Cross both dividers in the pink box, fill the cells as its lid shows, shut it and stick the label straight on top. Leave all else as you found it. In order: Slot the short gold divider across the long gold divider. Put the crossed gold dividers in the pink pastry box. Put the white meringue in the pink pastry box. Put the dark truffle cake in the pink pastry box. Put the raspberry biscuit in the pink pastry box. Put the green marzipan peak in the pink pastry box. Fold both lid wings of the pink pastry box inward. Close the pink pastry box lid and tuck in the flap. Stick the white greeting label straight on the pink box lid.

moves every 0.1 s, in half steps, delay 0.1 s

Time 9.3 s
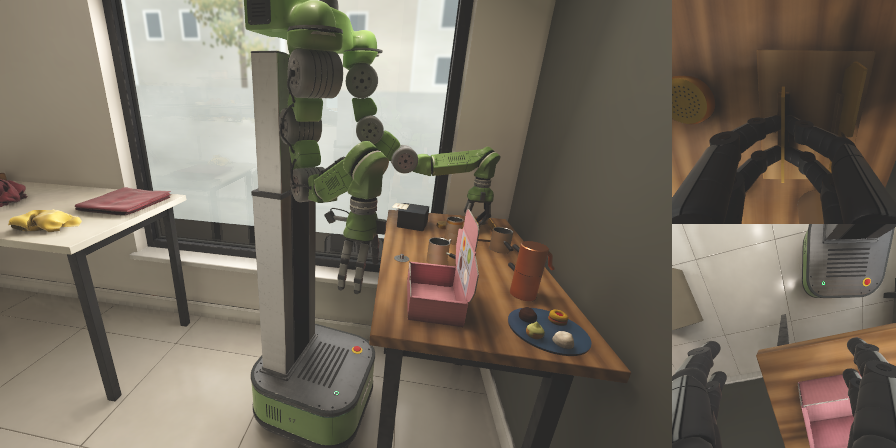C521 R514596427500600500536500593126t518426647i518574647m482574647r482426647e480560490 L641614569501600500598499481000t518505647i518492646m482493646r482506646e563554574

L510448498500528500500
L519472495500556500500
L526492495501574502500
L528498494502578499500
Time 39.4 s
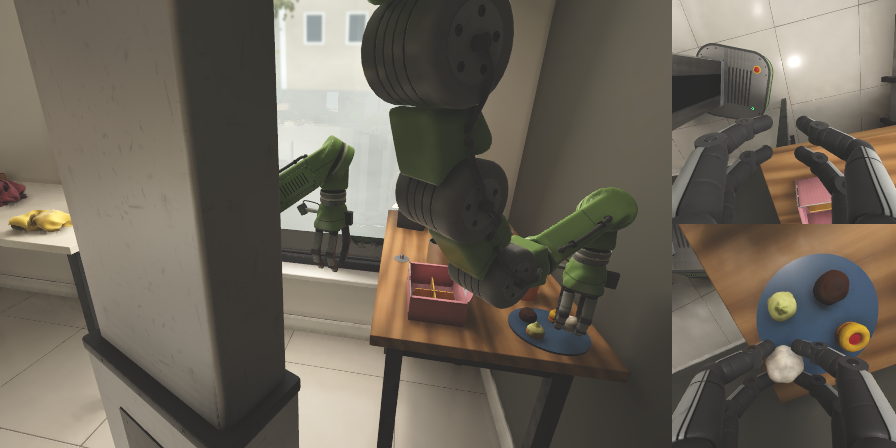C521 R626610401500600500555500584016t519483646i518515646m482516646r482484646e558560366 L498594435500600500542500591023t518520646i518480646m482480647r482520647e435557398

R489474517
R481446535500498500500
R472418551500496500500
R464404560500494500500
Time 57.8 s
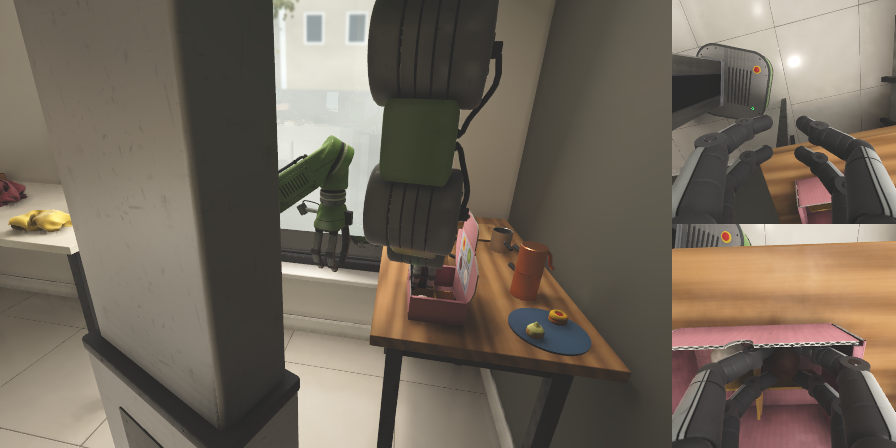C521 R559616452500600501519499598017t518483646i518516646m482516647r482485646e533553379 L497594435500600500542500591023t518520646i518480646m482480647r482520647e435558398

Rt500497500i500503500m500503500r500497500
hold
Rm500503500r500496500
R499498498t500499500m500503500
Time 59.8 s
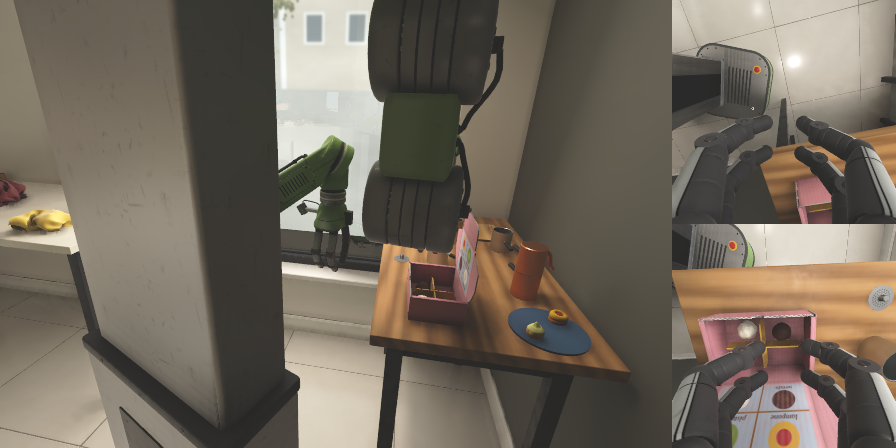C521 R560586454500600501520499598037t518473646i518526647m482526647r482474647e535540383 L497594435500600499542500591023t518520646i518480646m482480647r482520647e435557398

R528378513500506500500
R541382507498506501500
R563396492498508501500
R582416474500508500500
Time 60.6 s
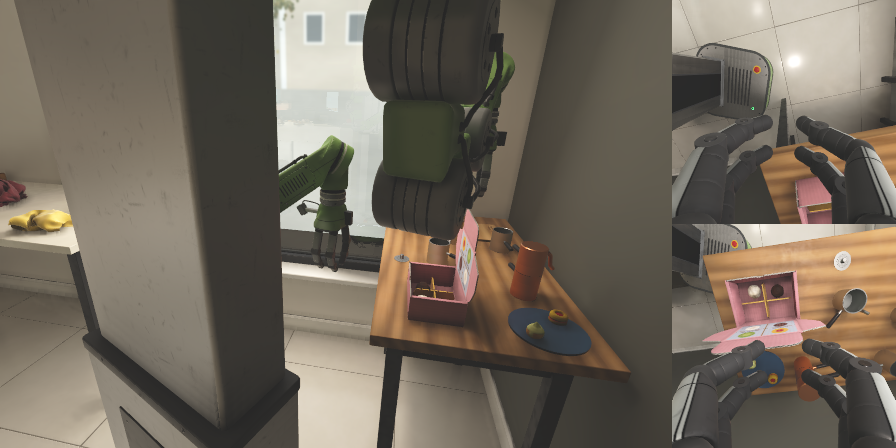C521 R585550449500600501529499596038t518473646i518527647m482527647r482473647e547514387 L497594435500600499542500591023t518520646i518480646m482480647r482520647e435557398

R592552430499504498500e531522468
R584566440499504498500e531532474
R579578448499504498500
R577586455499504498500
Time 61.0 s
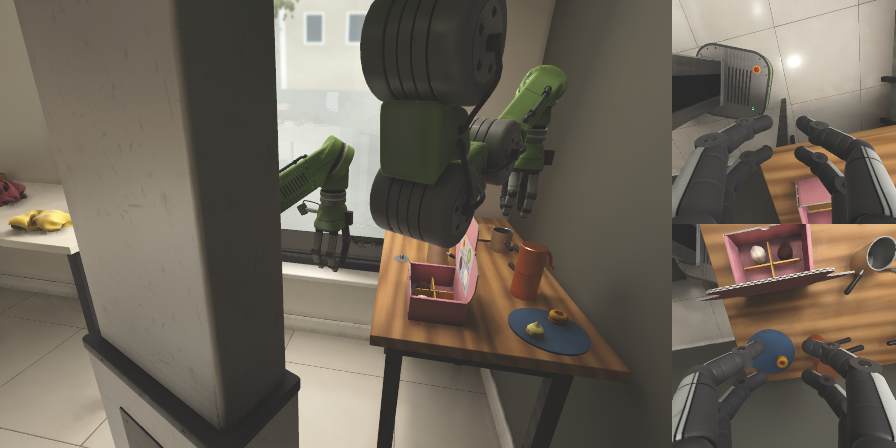C521 R604559435500600501533500594038t518473646i518527647m482527647r482473647e554518380 L498594435500600500542500591023t518520646i518480646m482480647r482520647e435558398

R574594463
R569600468
R564604477501502497500
R561604480
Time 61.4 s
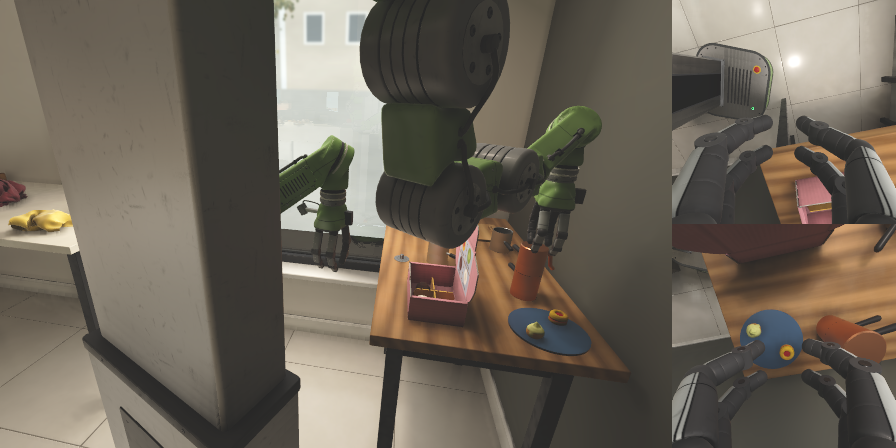C521 R620579427499600500534500594038t518473646i518527647m482527647r482473647e561528378 L498594435500600500542500591023t518520646i518480646m482480647r482520647e435558398

R558604485501502497500
R553598487
R542580493
R530560495
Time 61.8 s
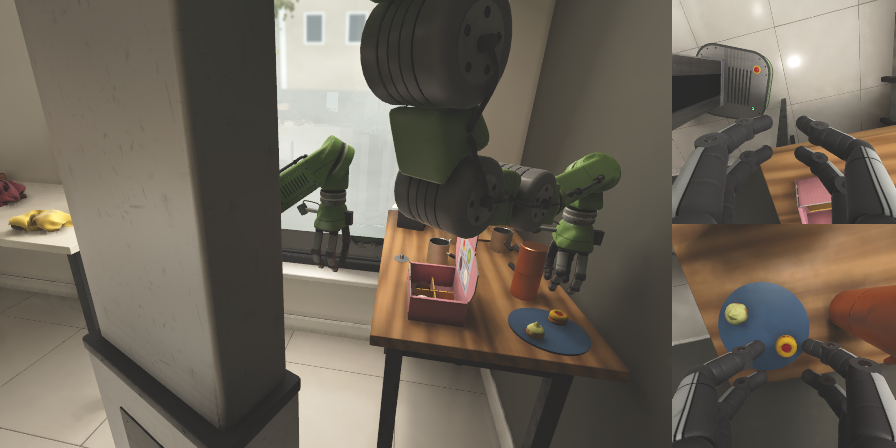C521 R632600423499600500536500593038t518473646i518527647m482527647r482473647e569535379 L498594435500600500542500591023t518520646i518480646m482480647r482520647e435558398

R515532499
hold
hold
hold
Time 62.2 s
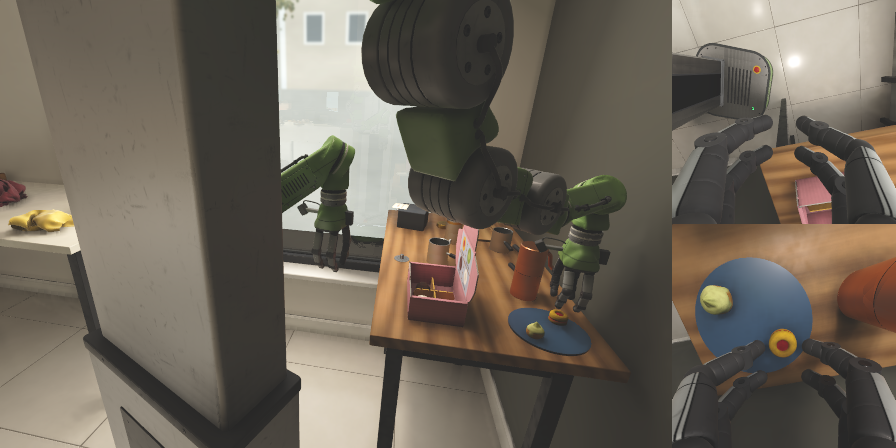C521 R637609423500600500536500593038t518473646i518527647m482527647r482473647e573536380 L498594435500600500542500591023t518520646i518480646m482480647r482520647e435558398

hold
hold
hold
R496498501
hold
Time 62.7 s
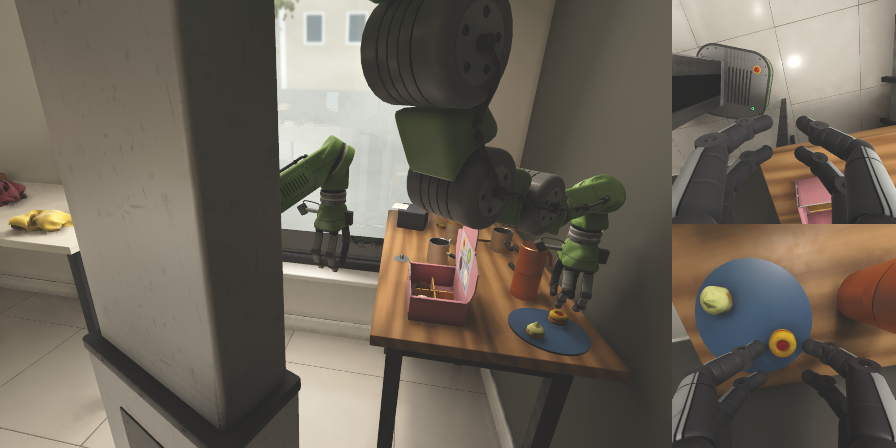C521 R637609423500600500536499593038t518473646i518527647m482527647r482473647e572536380 L498594435500600500542500591023t518520646i518480646m482480647r482520647e435558398

hold
hold
R497520497
R496542495
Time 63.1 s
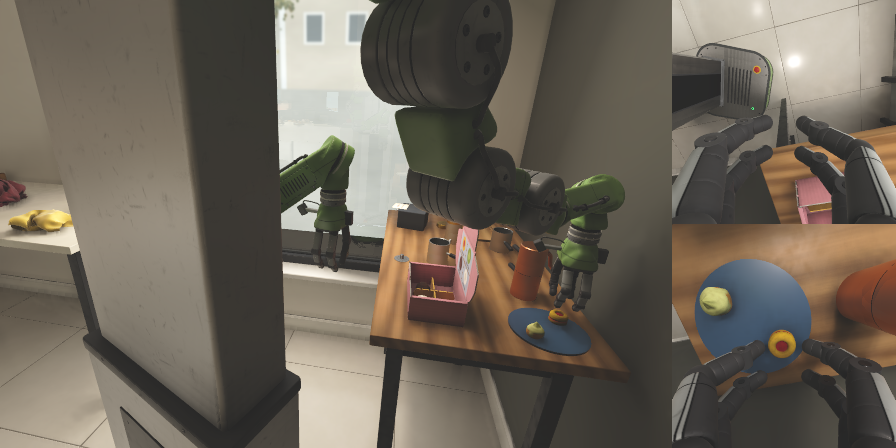C521 R636608423500600500536499593038t518473646i518527647m482527647r482473647e572536380 L498594435500600500542500591023t518520646i518480646m482480647r482520647e435558398

R496552495
R497544497
R497532499
R497520499
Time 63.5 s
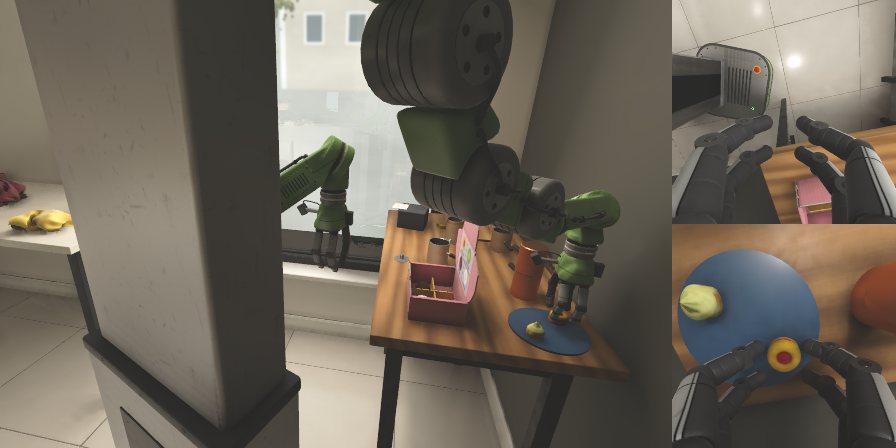C521 R636618422500600500536500593038t518473646i518527647m482527647r482473647e573538380 L498594435500600500542500591023t518520646i518480646m482480647r482520647e435558398

R497508499
hold
hold
R497498499
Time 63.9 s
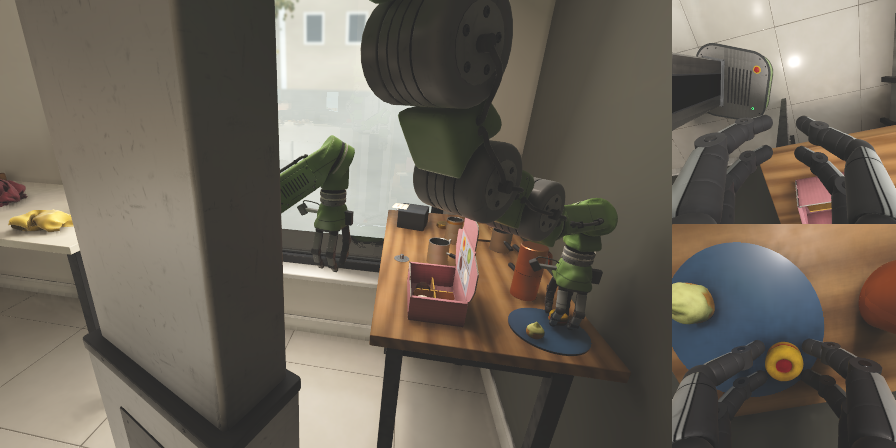C521 R636621422500600500536499593038t518473646i518527647m482527647r482473647e573539380 L498594435500600500542500591023t518520646i518480646m482480647r482520647e435558398

Rt500502500i500497500m500497500r500503500
Rt500504500i500495500m500495500r500505500
Rt500504500m500495500
Rt500504500i500495500m500495500r500505500
Rt500504500i500495500m500495500r500505500
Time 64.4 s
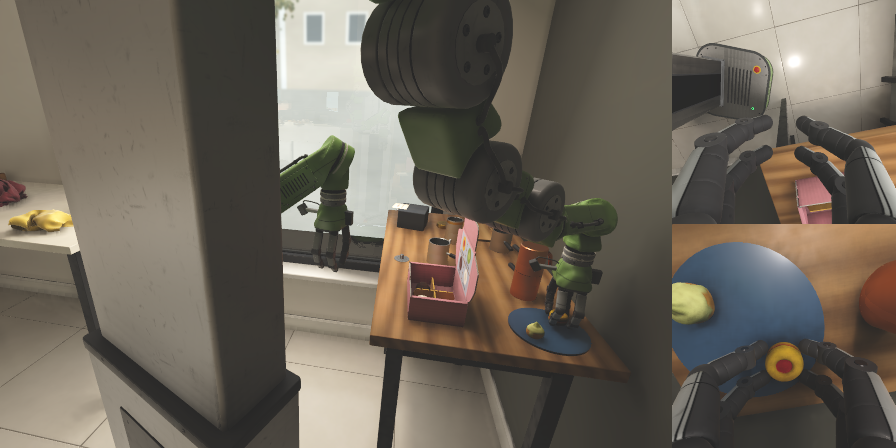C521 R636621422500600500536499593030t518477646i518522647m482522647r482477647e573539380 L498594435500600500542500591023t518520646i518480646m482480647r482520647e435558398

Rt500504500i500495500m500495500r500505500
Rt500504500i500495500m500495500r500505500
Rt500504500i500495500m500495500r500505500
Rt500501500i500497499m500497499r500503499
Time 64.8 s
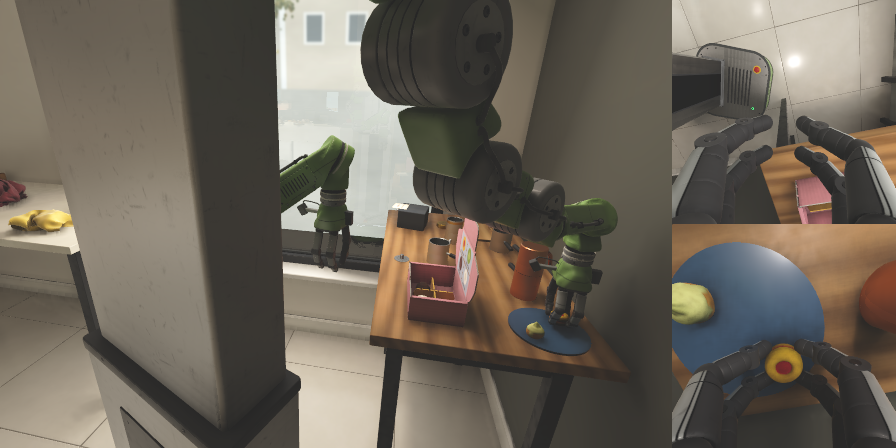C521 R636621422500600500536499593022t518481647i518518647m482518647r482482647e573539380 L498594435500600500542500591023t518520646i518480646m482480647r482520647e435558398

Rt500503499i500495498m500495498r500505498
R497496499
R497482499
R498464501
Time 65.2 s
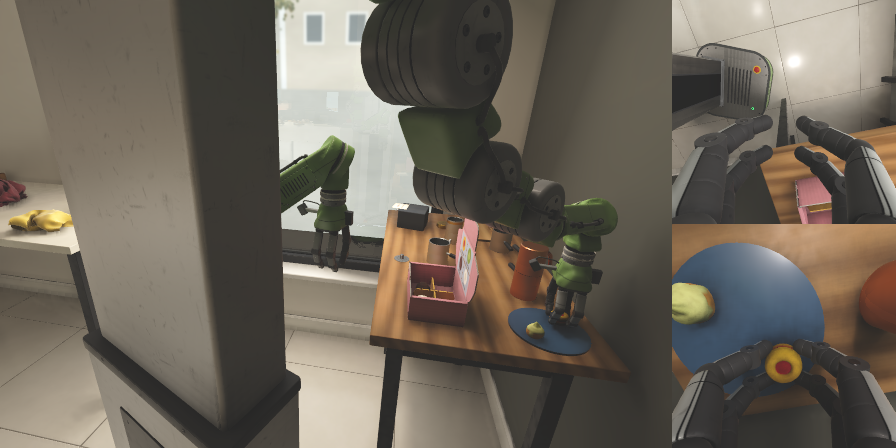C521 R636621422500600500536500593020t518481647i518517646m482517646r482483646e573539380 L498594435500600500542500591023t518520646i518480646m482480647r482520647e435558398

R498448501
R497446499r500503499
R497462499
R497484499
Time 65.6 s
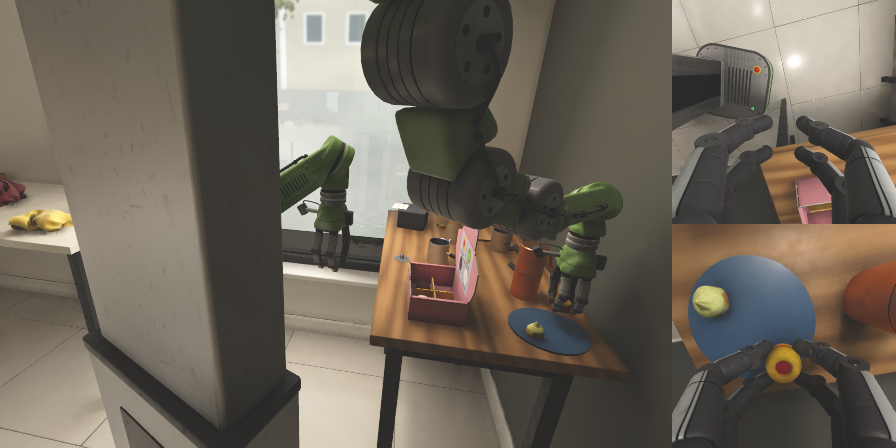C521 R636611422501600501536499593020t518481646i518517646m482516646r482483646e572538379 L498594435500600500542500591023t518520646i518480646m482480647r482520647e435558398

hold
hold
R483472494
R465442487499500498500e466500483 Le501502502
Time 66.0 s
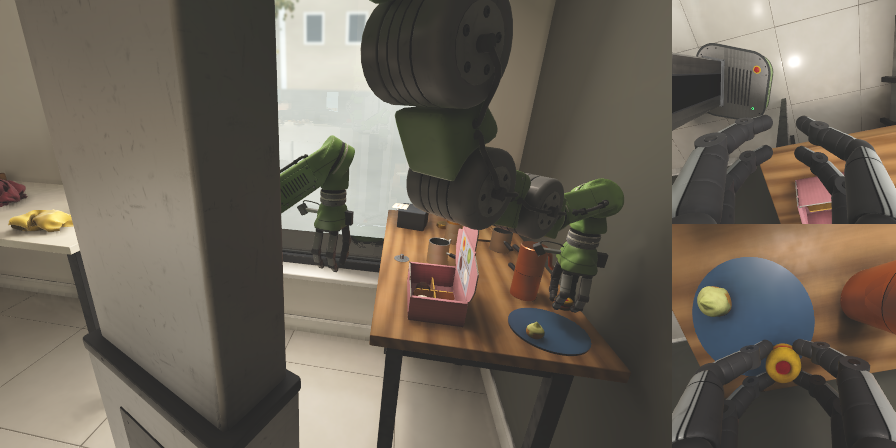C521 R636610422500600500536500593019t518482646i518517646m482516646r482483646e572537379 L498594435500600500542500591023t518520646i518480646m482480647r482520647e435558398

R448414487499500496500
R440396494499498496500
R439388507499498496500
R442384521499498496500
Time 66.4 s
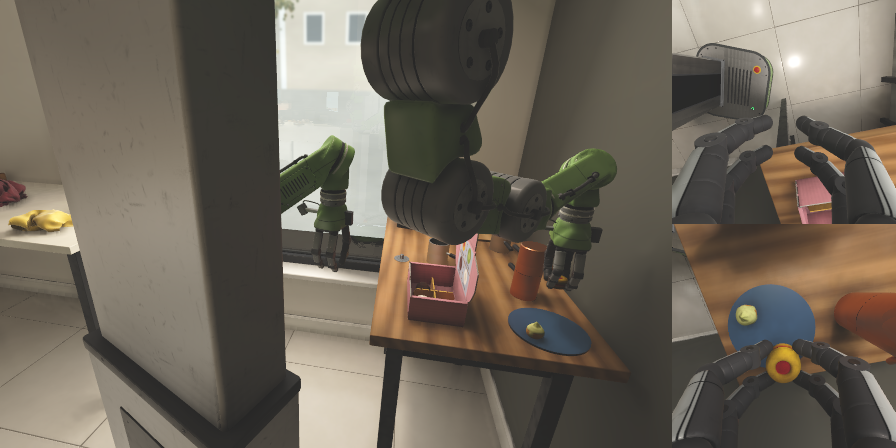C521 R626592421503600501535498594019t518482646i518517646m482516646r482483646e563537375 L497594435500600500542500591023t518520646i518480646m482480647r482520647e435558398

R443388536497496497500
R442392545497496497500
R437396550
R431402555499496498500
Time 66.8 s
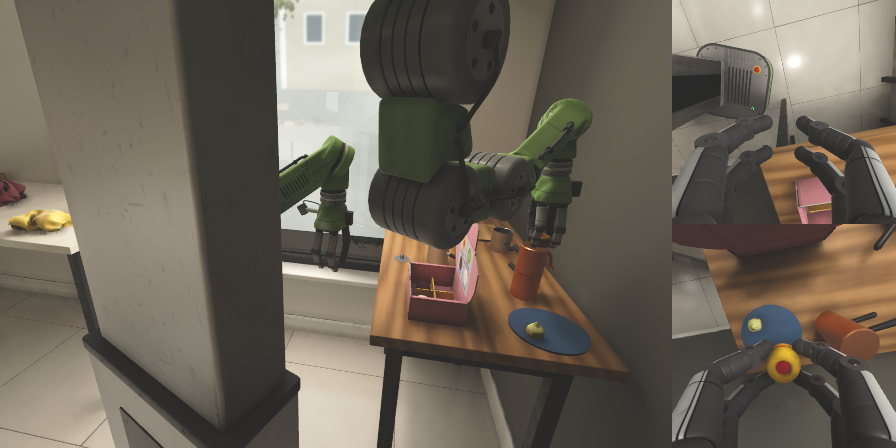C521 R615570428507600499533498594019t518482646i518517646m482516646r482483646e557530377 L498594435500600499542500591023t518520646i518480646m482480647r482520647e435558398

R424408562499496498500
R417418564497496499500
R409432565497494499500
R402450563499494496500
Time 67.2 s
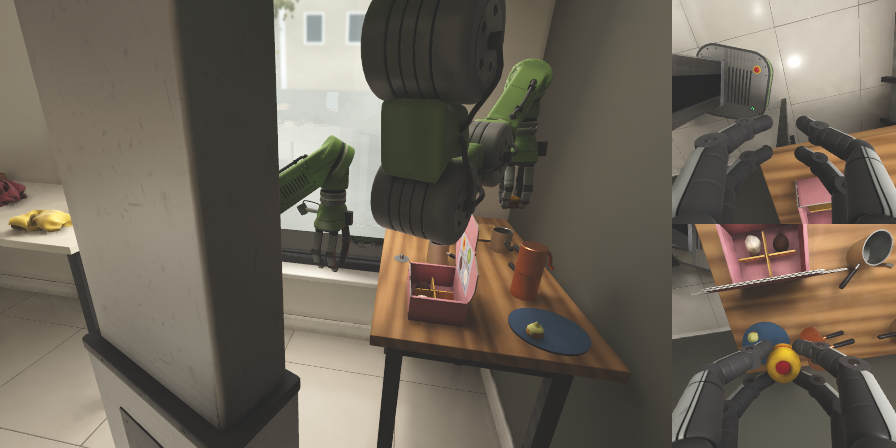C521 R600552441508600499530499595019t518482646i518517646m482516646r482483646e552519383 L497594435500600500542500591023t518520646i518480646m482480647r482520647e435558398

R394476560499494498500
R390504555499494498500i500497499m500498500
R398544541499494498500e454528508
R413578525499494498500e460552495
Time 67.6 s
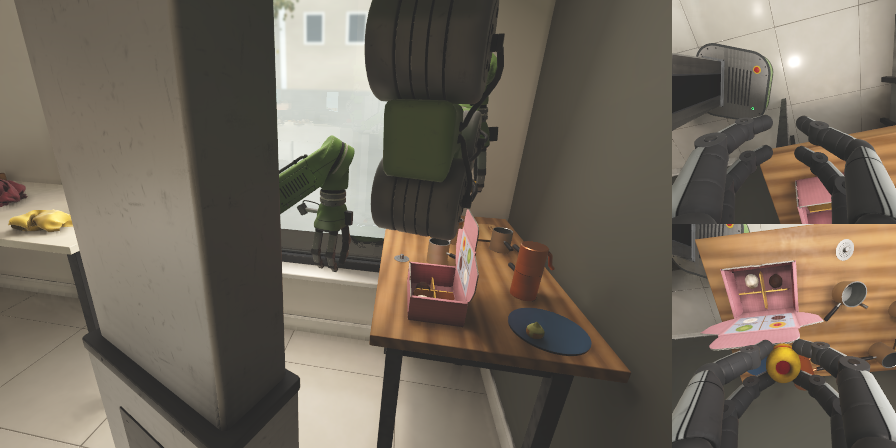C521 R578550454511599498526499597019t518482646i518517646m482516646r482484646e543515389 L497594435500600500542500591023t518520646i518480646m482480647r482520647e435558398

R437604508500494500500e470574488 Le500494500
R459616498500494500500e479586482 Le500490500
R477622489500494500500
R489626483
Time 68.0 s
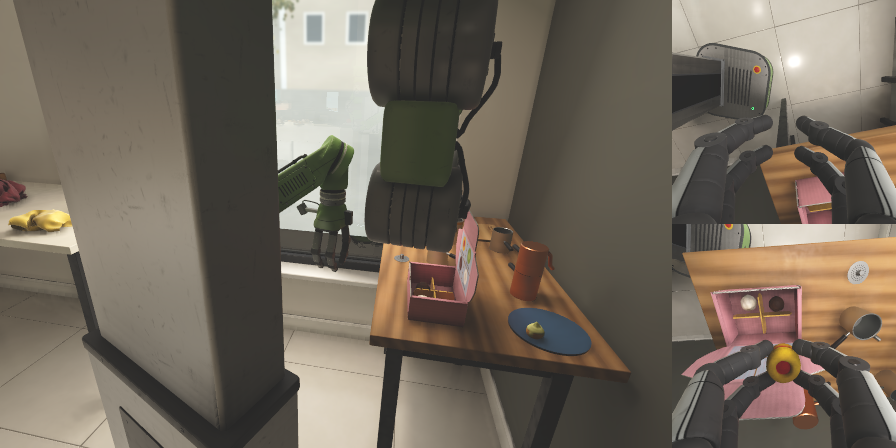C521 R566571456512599498522500598019t518482646i518517646m482516647r482484646e536528387 L497594435500600499542500591023t518520646i518480646m482480647r482520647e435557398

R499622481
R508614480502496499500
R508592482e497540475
R507568485e498522482
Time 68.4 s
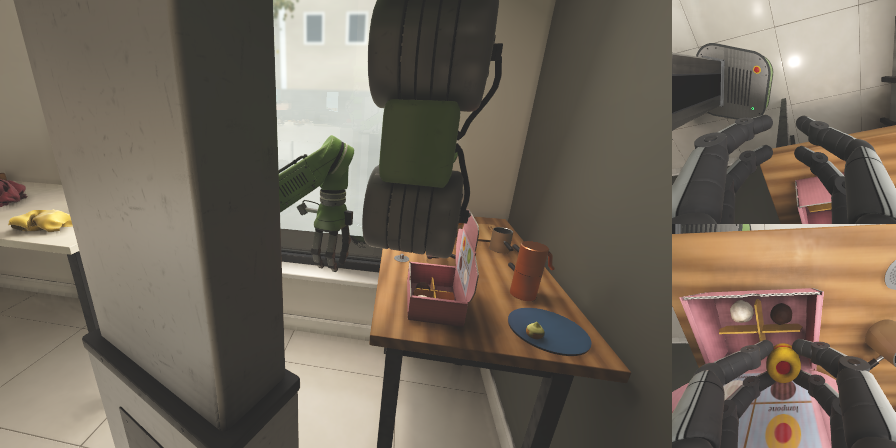C521 R567596452512599498519500598019t518482646i518517646m482516647r482484646e534544382 L497594435500600499542500591023t518520646i518480646m482480647r482520647e435557398

R503536490e499514492 Le500498500
hold
hold
hold
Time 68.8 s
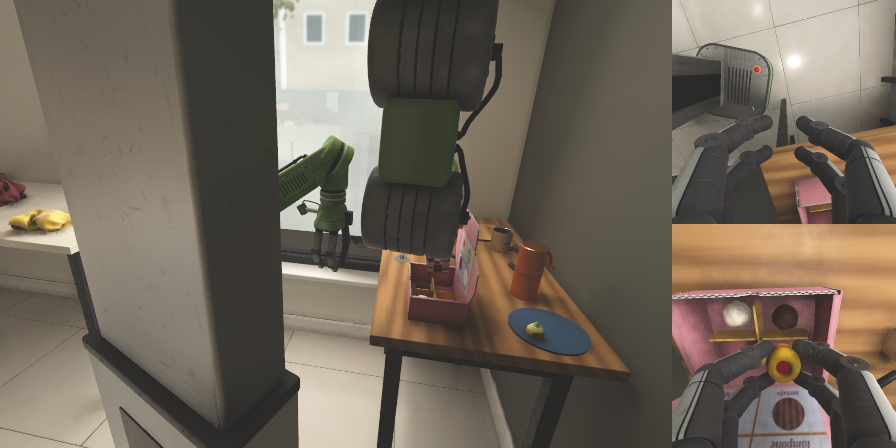C521 R567603451512599498519499598019t518482646i518517646m482516647r482484646e534548379 L497594435500600500542500591023t518520646i518480646m482480647r482520647e435557398

hold
hold
hold
R501498497
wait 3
R512516493
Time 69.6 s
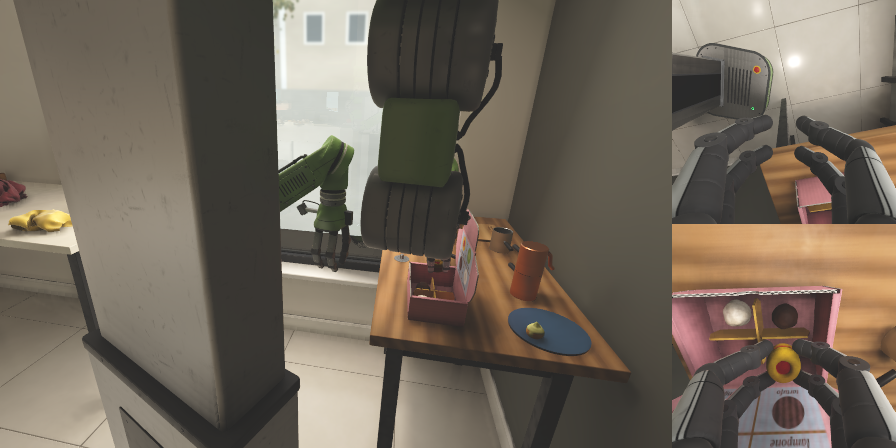C521 R568603451512599498519499598019t518482646i518517646m482516647r482484646e534548379 L497594435500600500542500591023t518520646i518480646m482480647r482520647e435557398

R526532489498498501500
R530542489
R525542493
R514538493
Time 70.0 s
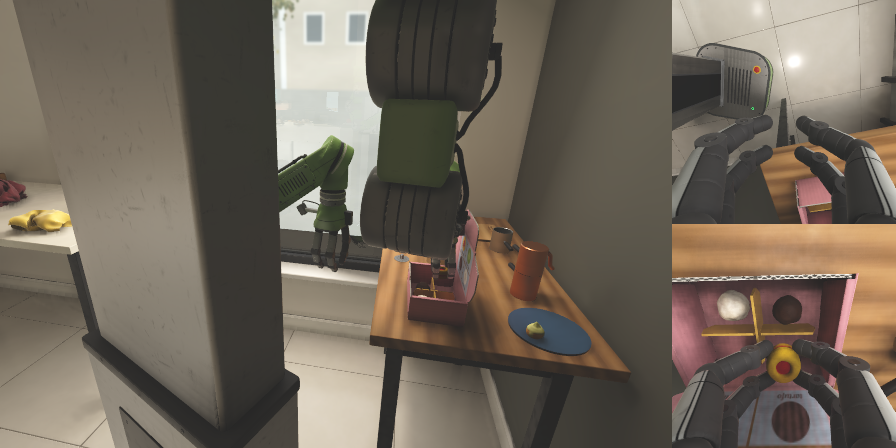C521 R572608449512599498518500598019t518482646i518517646m482516647r482484646e535549379 L497594435500600500542500591023t518520646i518480646m482480647r482520647e435557398

R505528496
R499520496
R497516499
R499510498
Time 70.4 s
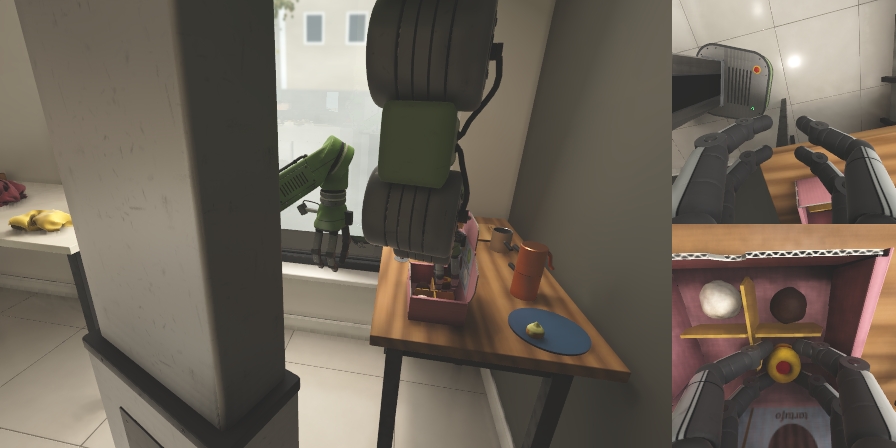C521 R574615449512599497518500598019t518482646i518517646m482516647r482484646e536551379 L497594435500600500542500591023t518520646i518480646m482480647r482520647e435557398

hold
R499498498
hold
Ri500498500m500498499r500502500
Rt500501500i500499500m500499500r500501500
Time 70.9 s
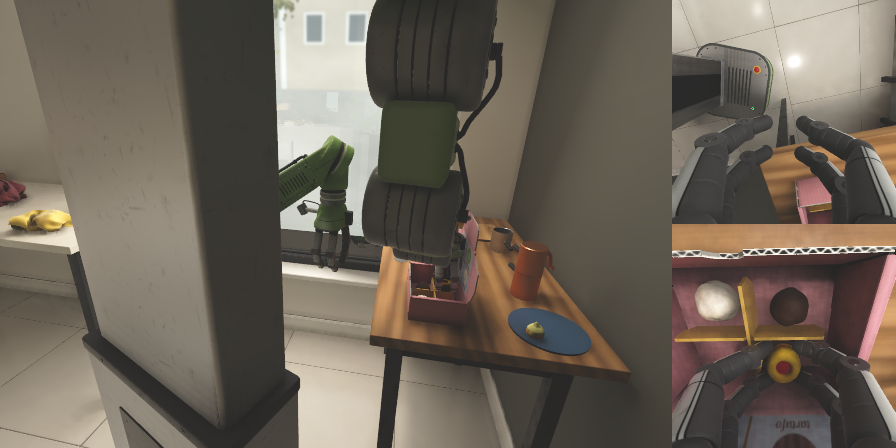C521 R574616449512599498518500598019t518482646i518517646m482516647r482484646e536552379 L497594435500600500542500591023t518520646i518480646m482480647r482520647e435557398

Rt500499500i500501500m500501500r500499500
Rt500498500i500501500m500502500r500499500
Rt500498500i500502500m500502500r500498500
Rt500497500i500503500m500503500r500497500
